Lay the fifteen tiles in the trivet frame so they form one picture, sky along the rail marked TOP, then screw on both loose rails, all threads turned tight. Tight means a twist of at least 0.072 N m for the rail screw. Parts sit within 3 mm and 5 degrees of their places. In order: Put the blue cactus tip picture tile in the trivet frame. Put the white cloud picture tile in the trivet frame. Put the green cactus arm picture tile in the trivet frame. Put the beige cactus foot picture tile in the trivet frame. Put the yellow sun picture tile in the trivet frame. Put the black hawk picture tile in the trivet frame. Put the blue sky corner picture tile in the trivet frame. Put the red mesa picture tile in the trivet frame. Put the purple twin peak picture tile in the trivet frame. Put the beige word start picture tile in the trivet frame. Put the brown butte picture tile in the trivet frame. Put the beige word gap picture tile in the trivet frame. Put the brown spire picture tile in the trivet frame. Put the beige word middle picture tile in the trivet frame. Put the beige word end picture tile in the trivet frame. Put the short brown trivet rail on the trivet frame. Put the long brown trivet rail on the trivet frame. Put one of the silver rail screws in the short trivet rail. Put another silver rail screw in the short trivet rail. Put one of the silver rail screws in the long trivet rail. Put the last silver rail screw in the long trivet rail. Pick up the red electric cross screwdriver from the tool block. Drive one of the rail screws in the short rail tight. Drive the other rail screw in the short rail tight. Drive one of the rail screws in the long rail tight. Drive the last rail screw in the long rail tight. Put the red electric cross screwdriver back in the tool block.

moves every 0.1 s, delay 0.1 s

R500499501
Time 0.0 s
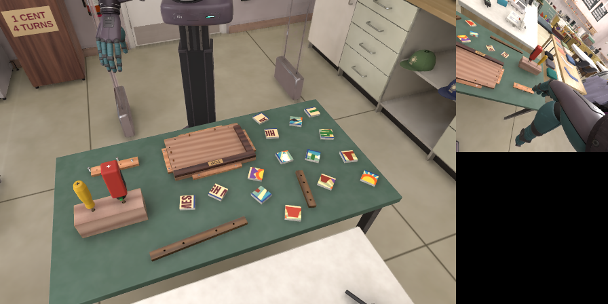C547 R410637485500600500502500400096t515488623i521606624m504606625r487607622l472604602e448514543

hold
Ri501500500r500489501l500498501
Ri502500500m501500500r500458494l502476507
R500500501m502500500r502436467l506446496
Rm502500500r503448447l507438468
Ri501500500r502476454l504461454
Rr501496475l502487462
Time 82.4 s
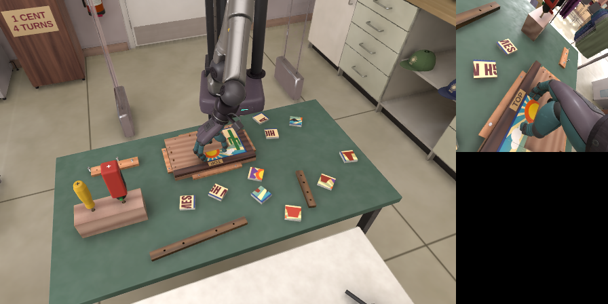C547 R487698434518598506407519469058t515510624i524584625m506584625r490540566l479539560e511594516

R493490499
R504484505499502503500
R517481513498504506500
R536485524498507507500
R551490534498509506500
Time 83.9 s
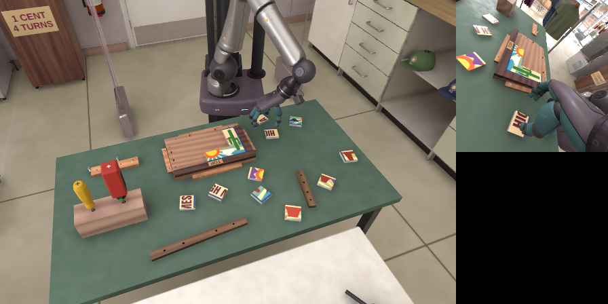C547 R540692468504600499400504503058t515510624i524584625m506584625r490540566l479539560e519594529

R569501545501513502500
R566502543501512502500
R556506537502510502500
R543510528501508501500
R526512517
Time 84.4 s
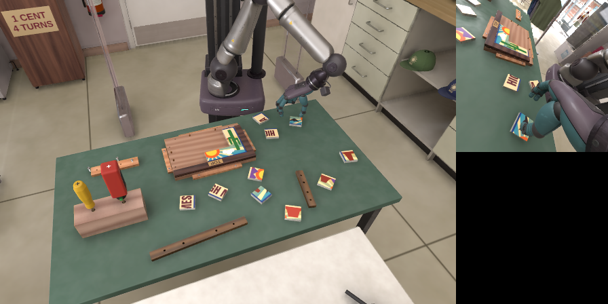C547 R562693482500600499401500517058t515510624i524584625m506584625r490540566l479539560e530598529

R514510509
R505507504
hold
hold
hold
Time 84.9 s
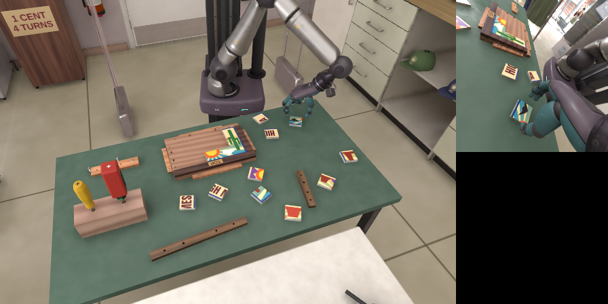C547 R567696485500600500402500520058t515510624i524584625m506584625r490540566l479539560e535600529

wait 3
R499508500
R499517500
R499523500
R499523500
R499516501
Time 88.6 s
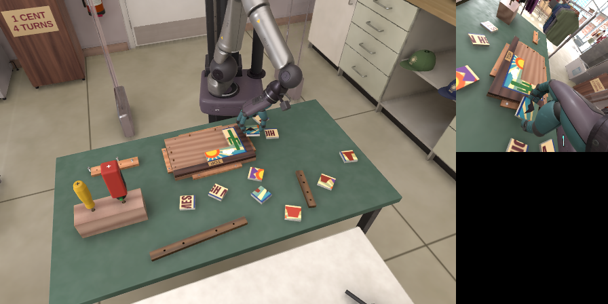C547 R516693456501600501400501493043t515516624i523574625m506574625r490542556l478541551e511592527

R427499460499488501500
R426500460499489500500
R426500460499489500500
R428500460499489500500
R431500462499489501500e506506474
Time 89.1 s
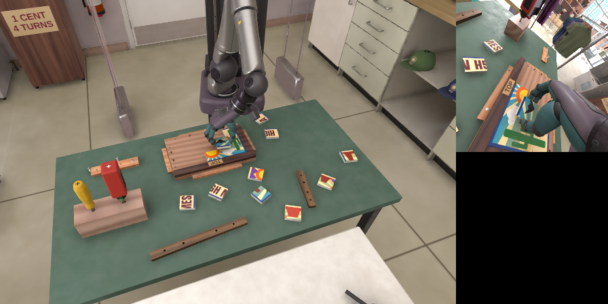C547 R489693441501600501402501478043t515516624i523574625m506574625r490543556l478542551e510592522

R441503468499491501500
R454505475499493501500
R471507484
R484506491
R493504497
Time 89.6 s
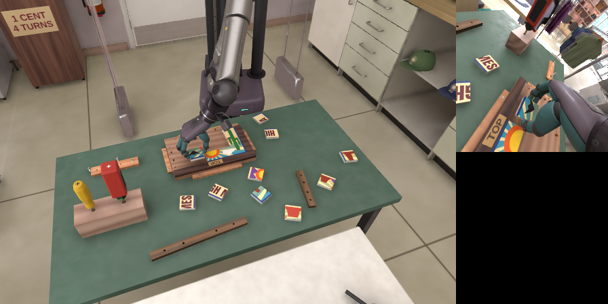C547 R470694430500600500405500469043t515516624i523574625m506574625r490543556l478542551e511595514

hold
hold
hold
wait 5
R500500501
hold
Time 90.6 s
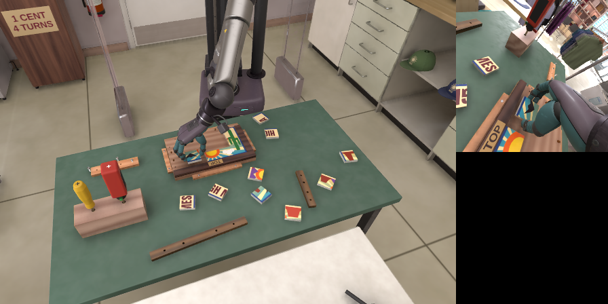C547 R469695430500600500405500468043t515516624i523574625m506574625r490543556l478542551e512595513

hold
R499503501
R498507501
R498511501
R499513500
R500511498
R500508497
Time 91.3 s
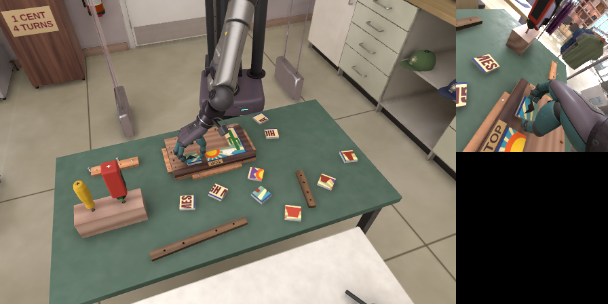C547 R469699429500600500405500468043t515516624i523574625m506574625r490543556l478542551e513596510

R500504497
hold
hold
Rt502516498m499494499
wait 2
Rt501508499i500496499m500497499
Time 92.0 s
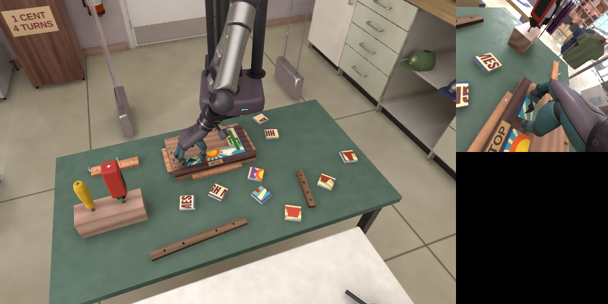C547 R469700428500600500405500468043t515516625i523574625m506575625r490543556l478542551e514597509

R498500500t500499500i500499500m501500500
R498499500501500497500t500498500i500502500m501502500
R498498500502500494500t500496500i500504500m500504500
R498497501504500490500t500494500i500509500m500509500r500499502l500499501
R499495501504500487500i500510500r500497503l500499503
R502495502504500487500t500498500i500509500m500506500r500498506l500499503
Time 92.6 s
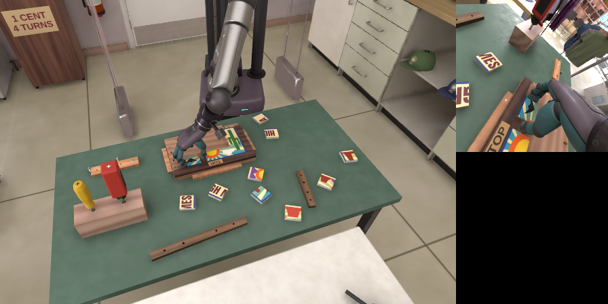C547 R469700428506600502405506468054t515511625i523579625m506580625r490542557l478541552e512596509

R506496503503500489500i500507500r500499504l501498506
R511497504502499492500m501500500r500500503l500500503
R514498505i501500500m500499500r500500502l500500503
R515499506501500498500r500500502l500500502
R514500506i500497500r500500502l501499503
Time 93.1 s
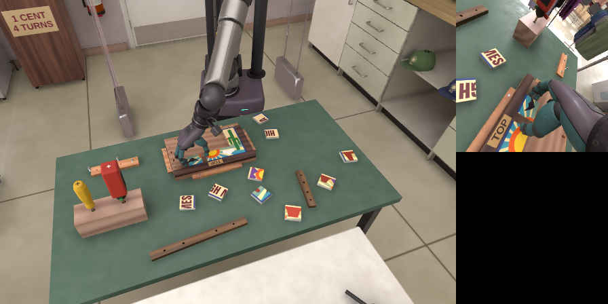C547 R473698430518598506407519469061t515510625i524588625m506584625r490540563l478540558e508595511

R511500504i500497500r500500502
R507500503i500496500r500500502
Rr500500502
hold
R496499500
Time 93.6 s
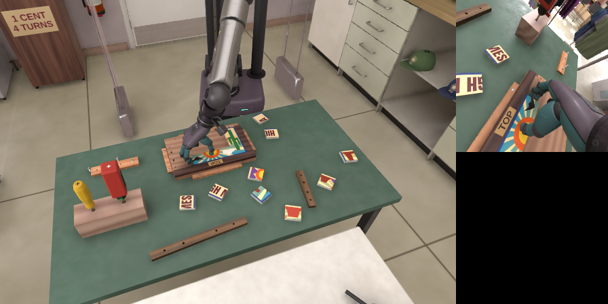C547 R476699430518598506407519469059t515510625i524584625m506584625r490540566l479539560e508595511

R493499499
R491495498i499499500
R493490498499498500500
R503484494498491503500
R515481490497482506500
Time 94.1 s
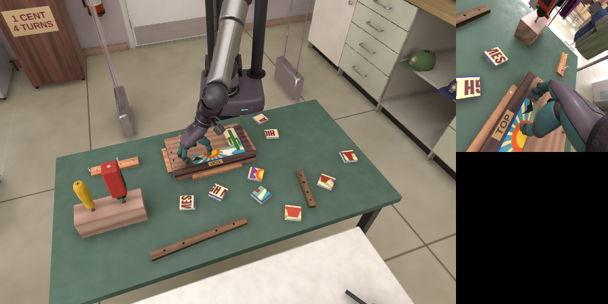C547 R474696429517598506407518467059t515510625i523583625m506583625r490540566l479539560e507594512

R527485483497471507500
R534490479497463506500
R539496476497458504500
R541498475497456502500
R541499475497455502500
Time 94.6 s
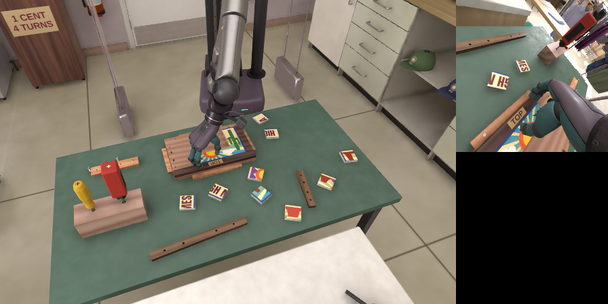C547 R484693423508599508426511433059t515510625i523583625m506583625r490540566l479539560e507593515

R541498475497455501500
R541498475496455501500
R541499475496455500500
R541499475496455500500
R540499474496455500500
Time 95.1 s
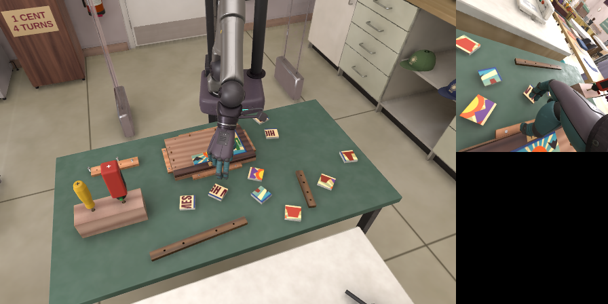C547 R502693412501600507482507402059t515510625i523583625m506583625r490540566l479539560e502594512

R540499475496455499500
R540499475496455499500
R540499475497455498500
R540500475497456498500
R538503476497458497500
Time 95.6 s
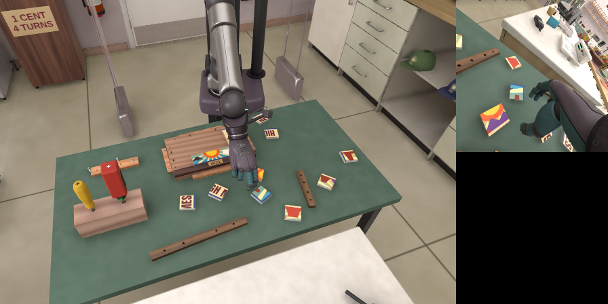C547 R517693401498600503540504408059t515510625i523583625m506583625r490540566l479539560e491598500

R533508479497463497500
R523510486498474497500
R513509493499485498500
R505506498
hold
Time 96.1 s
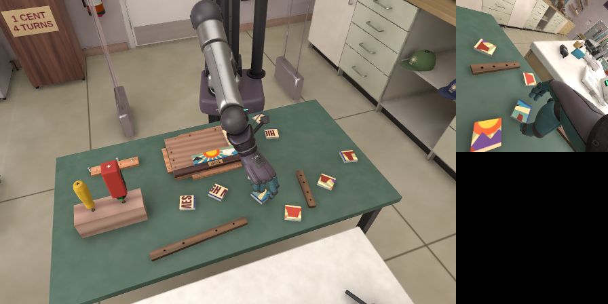C547 R526696396500600500568500427059t515510625i523583625m506583625r490540566l479539560e483605490

hold
hold
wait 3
R499509501
R499517501
R499523501
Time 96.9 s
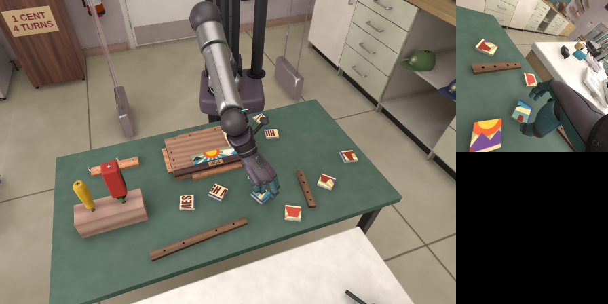C547 R526698396500600500568500427059t515510625i523583625m506583625r490540566l479539560e482606488

R500522500499499500500
R500516500
hold
R500503501500500500500
hold
